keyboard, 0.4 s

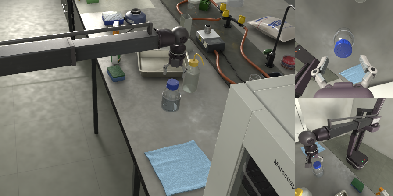R 168 905 1299, -1 100 0, 98 0 -20, 70. Camera 1979, 4 62 78, 100 -6 0

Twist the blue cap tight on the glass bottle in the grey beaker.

> r37
